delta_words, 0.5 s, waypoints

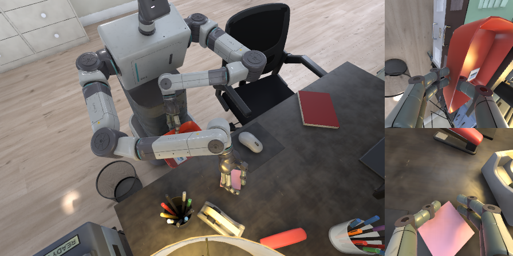R 145 710 223, 34 78 -52, -74 -11 -66, 30, tips 0 -24 145, 12 23 147, -12 23 147. L -109 771 511, 11 79 -60, 53 -56 -63, 0, tips 0 9 145, 12 -6 146, -12 -6 146. Camera 1489, -3 83 56, 100 4 0

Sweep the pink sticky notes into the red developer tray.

R left 86 down 1 away 77 ccw 5 tipleft 1 open 1t500500500i500500500m500500500 L up 1 tipaway 0t500478487i500517492m500514493
